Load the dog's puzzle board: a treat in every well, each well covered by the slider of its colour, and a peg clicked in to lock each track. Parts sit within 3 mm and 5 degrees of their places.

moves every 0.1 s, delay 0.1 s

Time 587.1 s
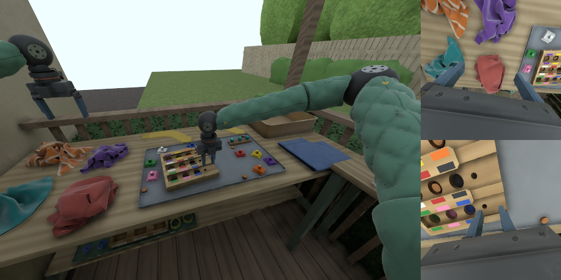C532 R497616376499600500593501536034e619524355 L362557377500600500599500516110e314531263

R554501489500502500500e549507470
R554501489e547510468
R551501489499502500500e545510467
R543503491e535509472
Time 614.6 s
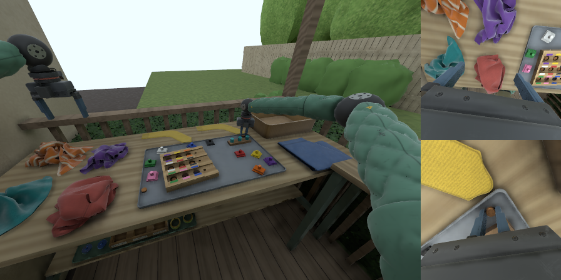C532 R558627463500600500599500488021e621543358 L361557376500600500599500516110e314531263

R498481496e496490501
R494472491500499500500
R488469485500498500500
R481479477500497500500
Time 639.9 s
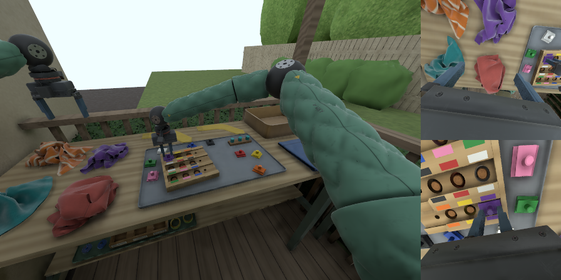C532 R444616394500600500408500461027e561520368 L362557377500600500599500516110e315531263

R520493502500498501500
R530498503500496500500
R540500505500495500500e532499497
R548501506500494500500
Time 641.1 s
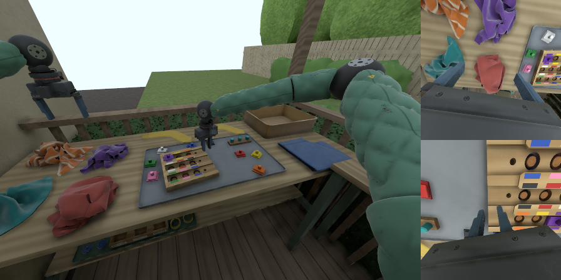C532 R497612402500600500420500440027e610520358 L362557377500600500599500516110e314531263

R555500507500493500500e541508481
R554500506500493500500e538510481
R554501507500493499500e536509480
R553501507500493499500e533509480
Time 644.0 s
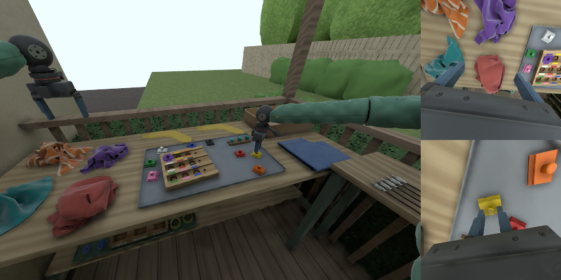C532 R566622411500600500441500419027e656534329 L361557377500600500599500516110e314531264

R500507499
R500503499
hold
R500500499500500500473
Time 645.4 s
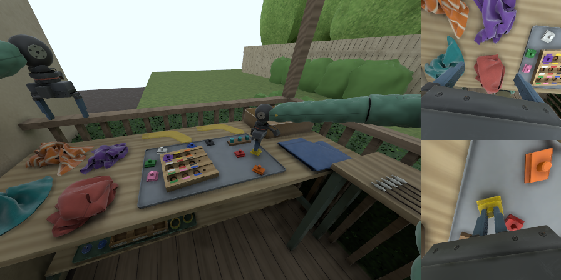C532 R565619411500600500441500419014e656533329 L361557377500600500599500516110e314531263

R460493500500507500500e473489523
R452499500500509500500e467491528
R448501499500510500500e464492529
R446501499500510501500e459492530
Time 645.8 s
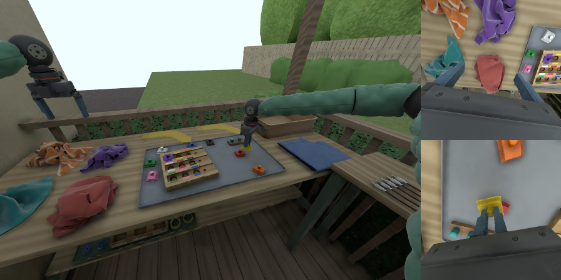C532 R548613411500600500432500427014e646528338 L361557377500600500599500516110e314531264

R447500499500510501500e459494528
R446500499500511501500e457494527
R447500499500510500500e456493525
R446500499501510500500
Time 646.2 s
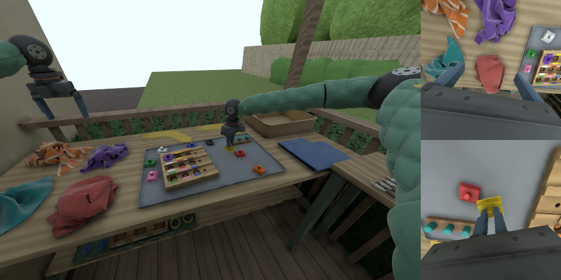C532 R524613411500600500421500438014e628524349 L361557377500600500599500516110e314531263

R447500499501510500500
R449500499500510501500
R451500499500510501500e455498518
R458502499500508500500e458498515
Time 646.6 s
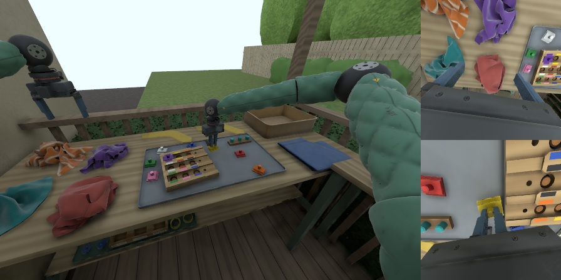C532 R500613411500600500413500451014e609522359 L361557377500600500599500516110e314531263

R467504499500506500500e467500511
R479507499500504501500
R488508499501503501500
hold
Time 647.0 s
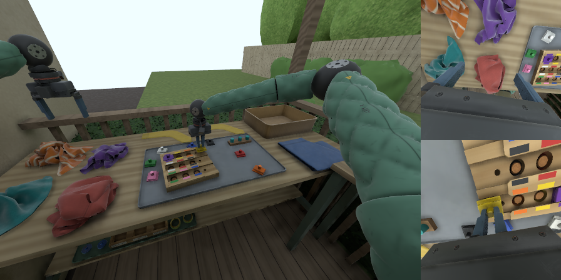C532 R485615411500600500408500460014e596521363 L362557377500600500599500516110e315531263

R500502499500500500500
hold
hold
hold
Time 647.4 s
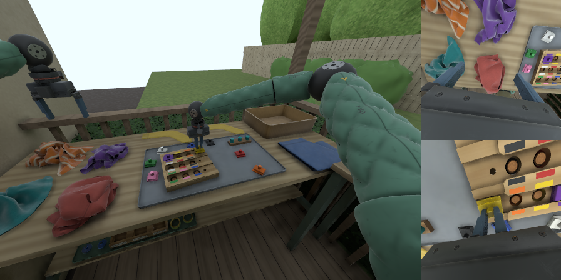C532 R483616411500600500408500461014e594522364 L362557377500600500599500516110e314531263

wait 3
R502500500
hold
hold
R501500499
hold
hold
R501503499
R501507499
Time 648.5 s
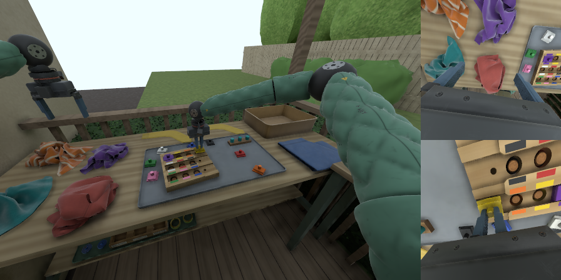C532 R484616411500600500408500461014e594522364 L362557377500600500599500516110e314531263

R501509499
R501507499
R501504499
hold
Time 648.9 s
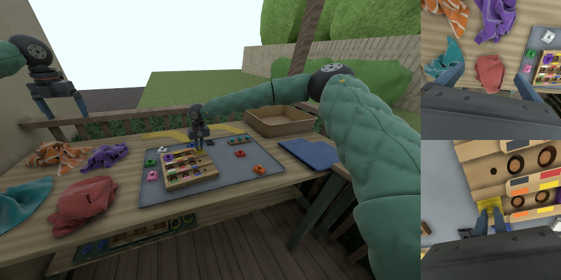C532 R484619411500600500408500461014e594523364 L362557377500600500599500516110e314531263

hold
R494501496500500500513
R486501493
R476500489
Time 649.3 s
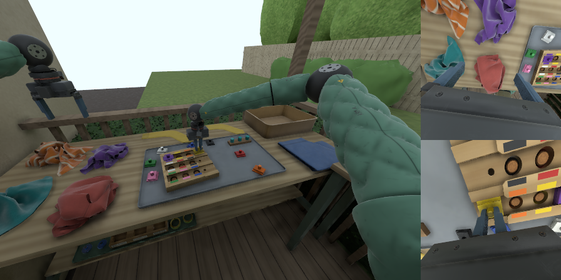C532 R482619410500600500408500461024e593523365 L362557377500600500599500516110e314531263

R468500486
R465500484
R465500483e467498505
R468500485
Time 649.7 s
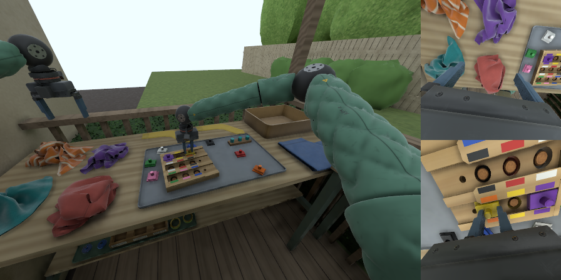C532 R469619405500600500408500461027e583523367 L362557377500600500599500516110e314531263

R470499486
R479500490
R488500494
R495500497
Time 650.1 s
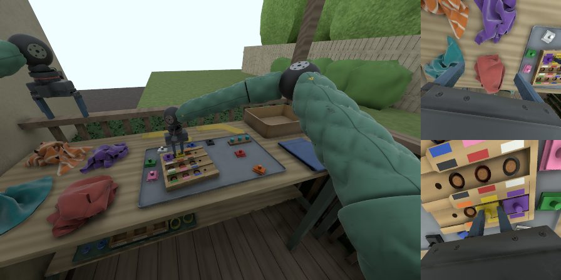C532 R456619399500600500408500461027e572522368 L362557377500600500599500516110e315531263

hold
R503501500
R505501501
R505500501
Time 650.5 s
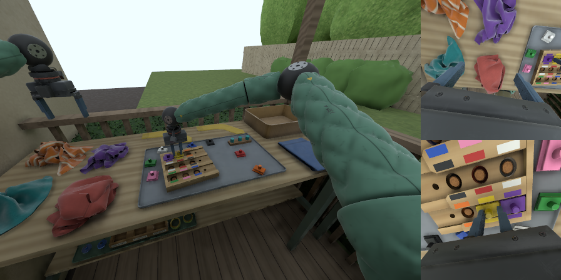C532 R455619399500600500408500461027e571522368 L362557377500600500599500516110e315531263

hold
R501500499
hold
R501499499
R501492499
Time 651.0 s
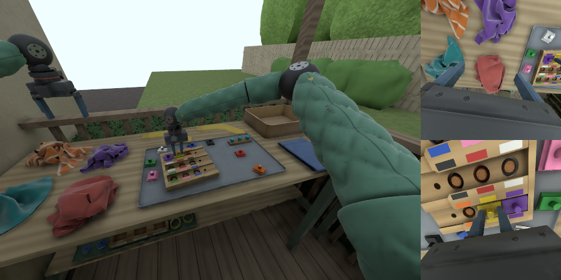C532 R456619399500600500408500461027e572522368 L362557377500600500599500516110e315531263

R502484499
R505483498500501500500
R509486497500503500500
R517493496500505500500
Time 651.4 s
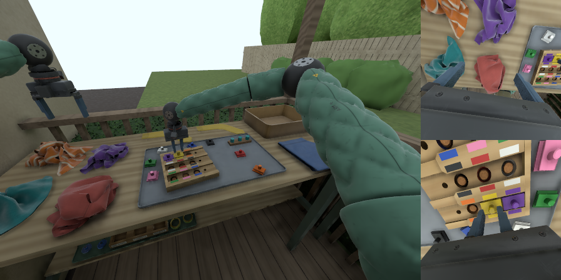C532 R458613399500600500407500462027e573519367 L362557377500600500599500516110e315531263

R527498495500507500500
R537500493500510500500e529493493
R544500491500512500500
R548500490500514500500
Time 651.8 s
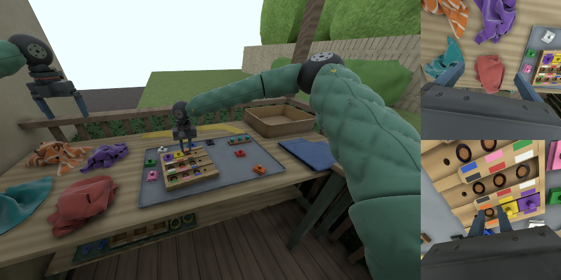C532 R471612397500600500403500475027e583516365 L362557377500600500599500516110e315531263

R551500490500515500500
R552500489500515500500
R553501489500515500500e542497483
R552501490500514500500e541496481
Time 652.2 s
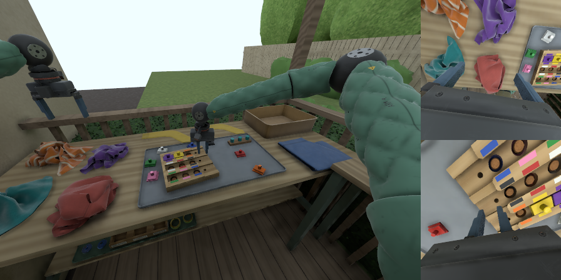C532 R493612392500600500400500497027e604514358 L362557377500600500599500516110e314531263

R551500490500514500500e541499480
R551500489499515500500e541501478
R552501489499515499500
R553500489500515499500
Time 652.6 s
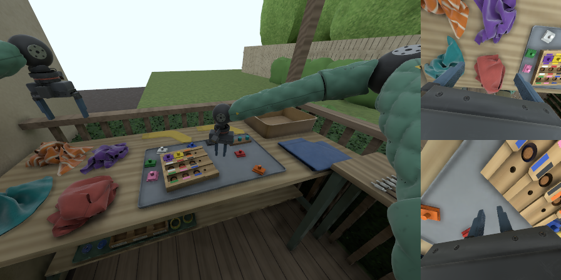C532 R515612388499600500402499520027e623512348 L361557377500600500599500516110e314531263

R553500489500515500500e551523473
R553501490500515500500e549527472
R552502490500515500500e543522470
R550502490500514500500e543527468
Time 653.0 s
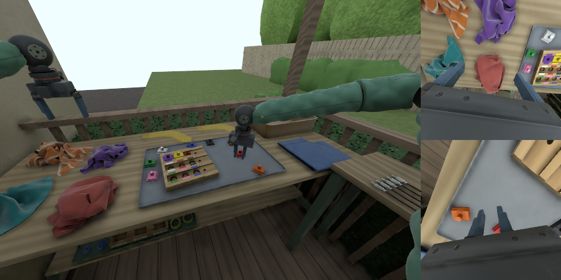C532 R537612384500600501409499542027e645520335 L361557377500600500599500515110e314531264

R547504490500513499500e538529470
R540511492499511499500e529522475
R532516493499509500500e521516480
R520515495500506500500e513513488
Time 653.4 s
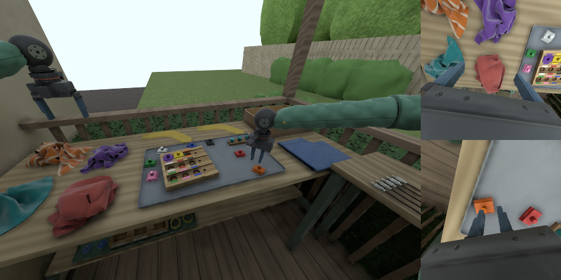C532 R556615380500600500418500558027e662531321 L361557377500600500599500516110e314531264

R512510497500504499500e507512495
R506505498
hold
hold
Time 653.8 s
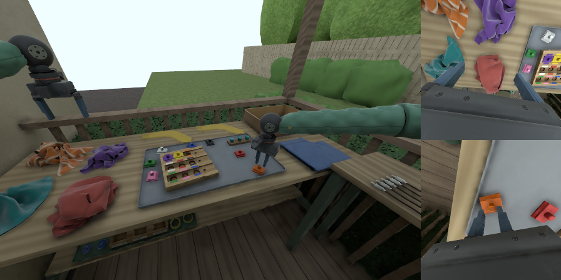C532 R561619379500600500421500562027e667536317 L361557377500600500599500516110e314531264

hold
R500501500
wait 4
R500500499
R499500499
hold
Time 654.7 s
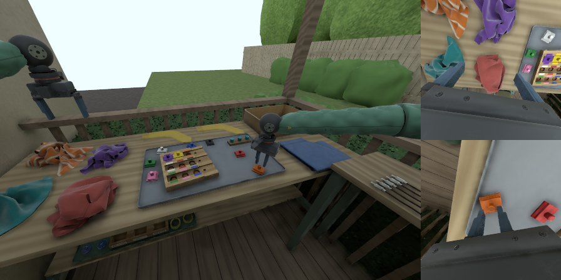C532 R561619379500600500421500562027e667536317 L361557377500600500599500516110e314531264

hold
hold
R500507499
R499513499
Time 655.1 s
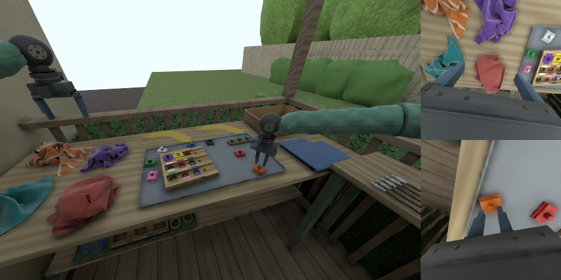C532 R561619380500600500421500562027e666536317 L361557377500600500599500516110e314531264

R499515500501500501500
R499513500
R500508499500500500500
hold
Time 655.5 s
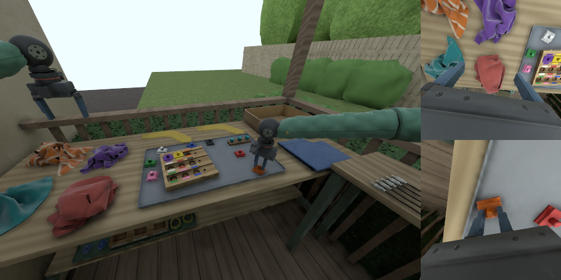C532 R560625380500600500421500562027e666538318 L361557377500600500599500516110e314531264

R501500499
R501500499500500500473
hold
hold
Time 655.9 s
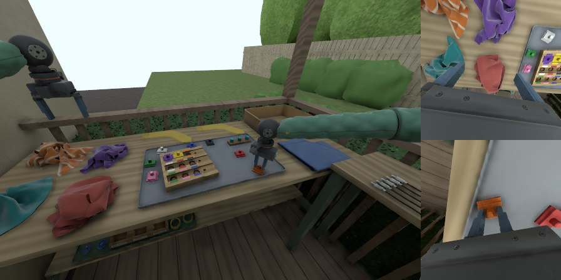C532 R560625380500600500421500562022e666538319 L361557377500600500599500516110e314531264

hold
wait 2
R500493499
R498484500500499500500
R493476502500497500500e493487505
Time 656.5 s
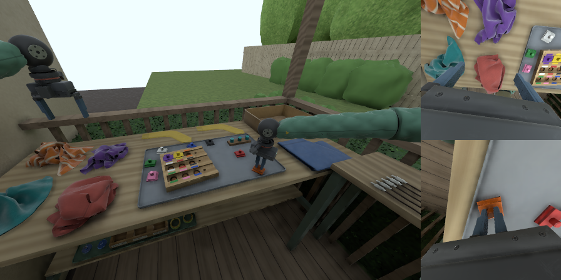C532 R560624380500600500421500562014e666538318 L361557377500600500599500516110e314531264

R486474505500495500500
R478481508500491500500
R471492511500488500500
R464498514500486500500
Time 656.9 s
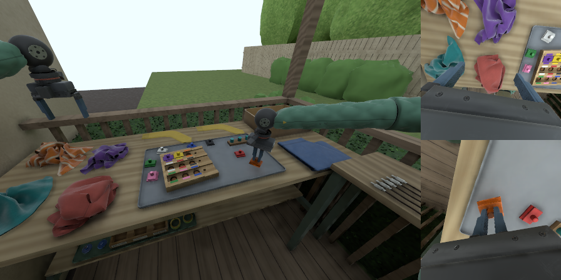C532 R554614382500600500416500555014e662532322 L361557377500600500599500516110e314531264

R458500516500483500500e461489537
R454500518501482500500e458489537
R455500518501482501500e459493534
R454500518500482501500e458496533
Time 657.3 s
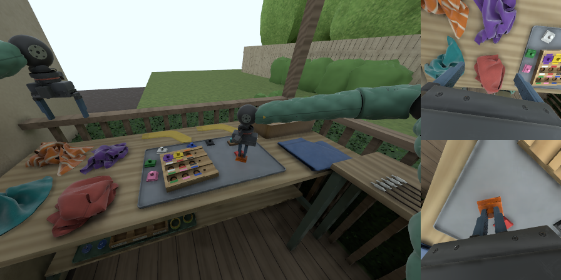C532 R539613388501600500407501536014e647527337 L361557377500600500599500516110e314531264

R454500518500482501500e456498532
R456501517501482500500e457500529
R456500517501482500500e456500527
R455500518501482501500e456502525
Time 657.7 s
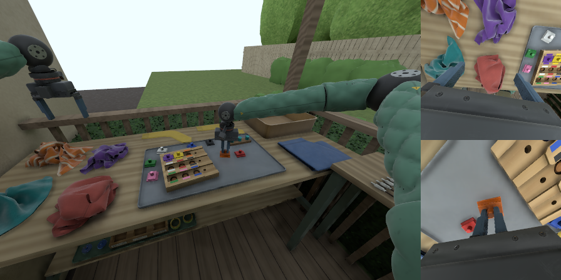C532 R516613397500600500400500505014e628526350 L361557377500600500599500516110e314531263

R457500518500483501500e457504523
R459500517500483500500
R461501515501484500500
R467503513501487501500
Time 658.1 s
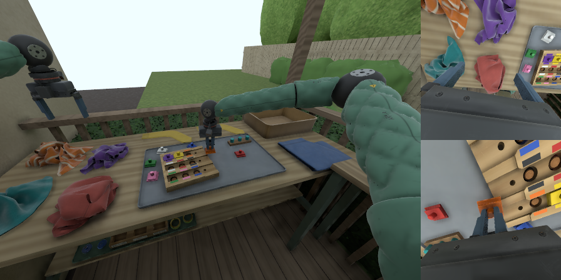C532 R497613406500600499402500479014e610527360 L361557377500600500599500516110e314531263

R474505510500489501500
R484506506500493500500
R491507503501496500500
R497505501
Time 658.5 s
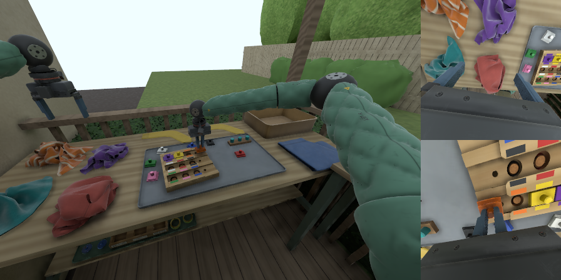C532 R485615410500600500407500463014e598529365 L362557377500600500599500516110e314531263

R500502500
hold
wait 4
R502500499
hold
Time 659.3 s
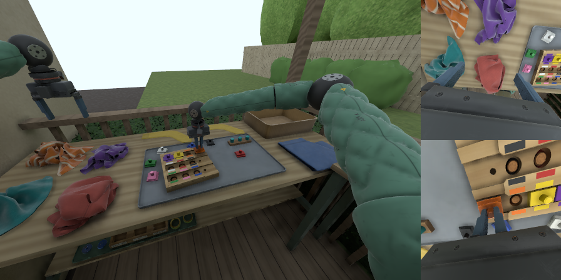C532 R484616411500600500408500462014e597530365 L362557377500600500599500516110e314531263

hold
hold
R501503499
R501507499
R501509499
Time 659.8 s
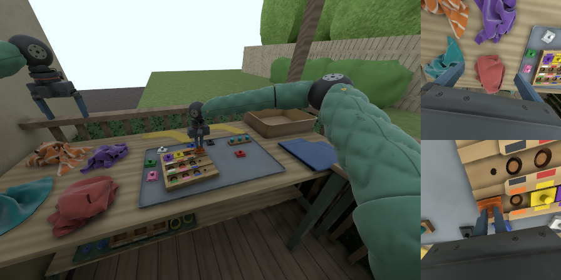C532 R484616411500600500408500462014e598530365 L362557377500600500599500516110e314531263

R501508499500499501500
hold
R502501499500500500500
hold
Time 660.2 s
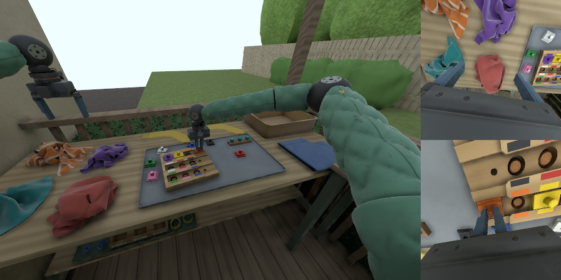C532 R484619411500600500408500461014e598532366 L362557377500600500599500516110e314531263

hold
R496501497500500500513
R489500495e488498503
R480500491e480498505
R474500488e475498506
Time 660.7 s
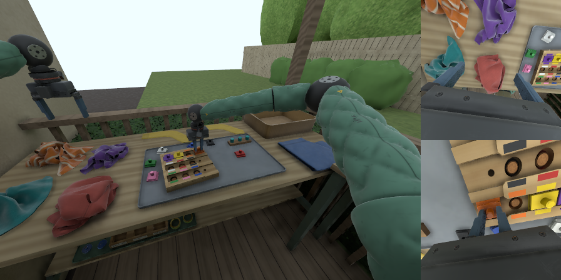C532 R482619410500600500408500461027e596531366 L362557377500600500599500516110e314531263

R474500488e476501506
R477499489e479501505
R485500492
R492500495
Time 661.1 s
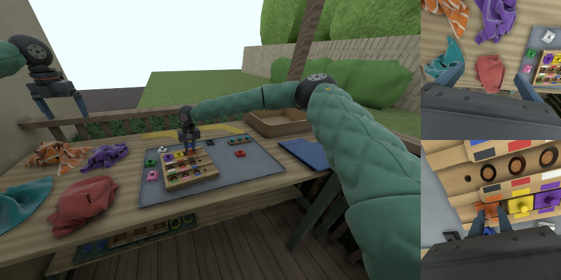C532 R472619406500600500408500461027e587530368 L362557377500600500599500516110e315531263

R497500497
hold
R502501500
R505501501
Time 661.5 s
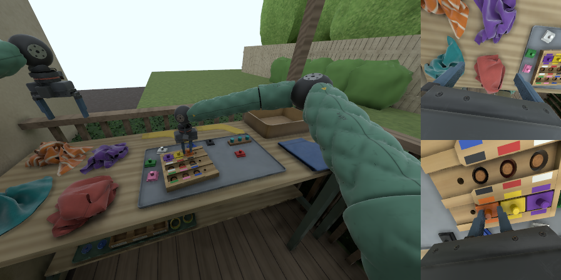C532 R468619404500600500408500461027e585530368 L362557377500600500599500516110e314531263

R505500501
hold
hold
hold
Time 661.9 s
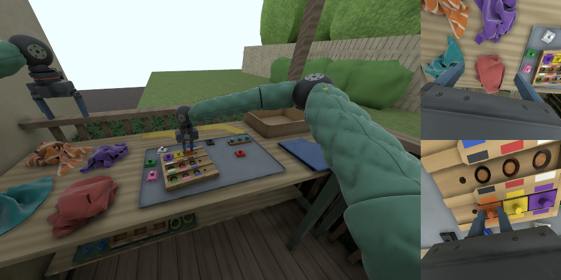C532 R469619404500600500408500461027e586530368 L362557377500600500599500516110e314531263

R501492499
R501485499
R500485499
R498490500500501500500
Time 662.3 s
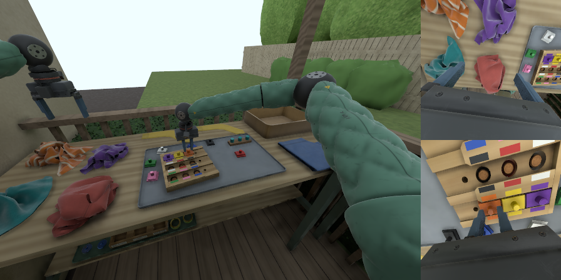C532 R469615404500600500408500461027e586529368 L362557377500600500599500516110e314531263

R493496503500503500500
R485499505500505500500
R475501508500507500500
R467500511500510500500
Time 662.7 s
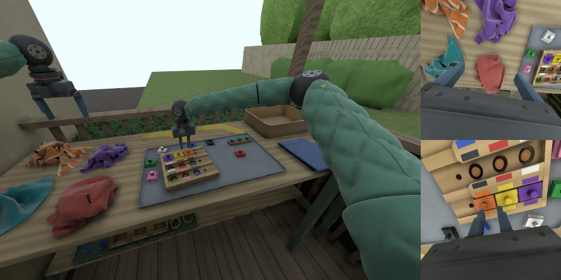C532 R464613406500600500406500466027e582528368 L362557377500600500599500516110e314531263

R460500513500512500500
R455500515500514501500e448505505
R454501515501514501500
R455502514501514500500
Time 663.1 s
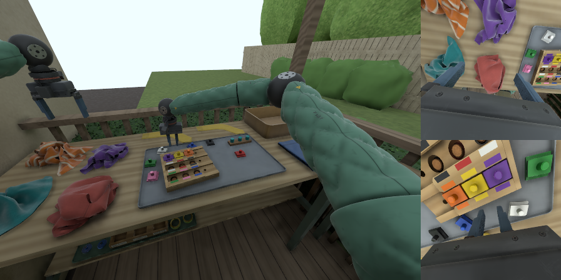C532 R446613413500600499401500485027e564529371 L362557377500600500599500516110e315531263

R462507512500512500500
R471512510500509500500
R481512507501506501500
R489509503501503501500
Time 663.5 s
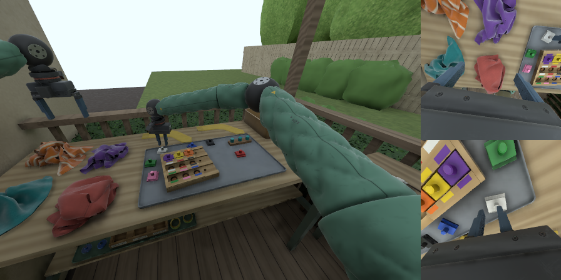C532 R430617418500600499400500501027e546533371 L362557377500600500599500516110e315531263

R497505501
hold
R501500499
hold
hold
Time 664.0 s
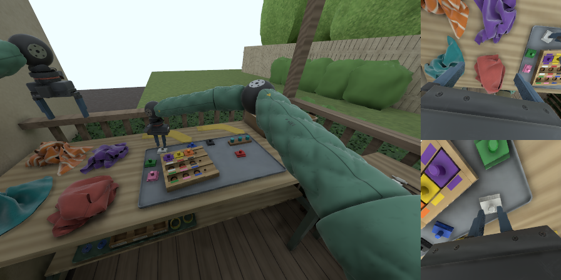C532 R428618419500600500400500503027e542535371 L362557376500600500599500516110e315531263

hold
R500506500500499500500
R500512500500498500500
R500515499
R501513499
